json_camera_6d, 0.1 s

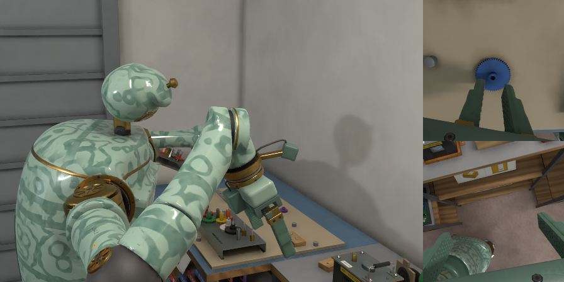R 104 163 857, 38 85 35, 34 23 -91, 110. L -40 192 1783, 0 97 24, 9 23 -97, 23. Base. Camera 680, 0 -97 -24
{"right": {"position": [0.104, 0.163, 0.857], "rotation": [0.857, -0.472, 0.206, 0.343, 0.225, -0.912], "gripper": 0.110}, "left": {"position": [-0.040, 0.192, 1.783], "rotation": [0.996, -0.022, 0.091, 0.093, 0.234, -0.968], "gripper": 0.023}, "base": [0.000, 0.000, 0.000]}

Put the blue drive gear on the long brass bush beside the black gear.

{"right": {"position": [0.104, 0.163, 0.857], "rotation": [0.857, -0.471, 0.206, 0.343, 0.225, -0.912], "gripper": 0.110}, "left": {"position": [-0.040, 0.193, 1.784], "rotation": [0.996, -0.024, 0.091, 0.094, 0.239, -0.966], "gripper": 0.023}, "base": [0.000, 0.000, 0.000]}
